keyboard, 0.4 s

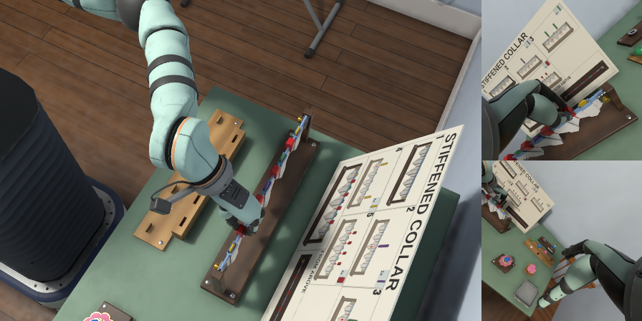R -358 521 75, 0 100 0, 88 0 -48, 81, tips 13 -10 103, 18 89 104, 3 90 105. L 0 769 273, 0 100 -6, -92 2 39, 0, tips 12 -30 104, 14 -48 106, 6 -37 53. Camera 904, 0 89 46, 100 0 0

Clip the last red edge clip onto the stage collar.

R> a1 L> a1 f16 w1 x1 thumb 1 -1 0
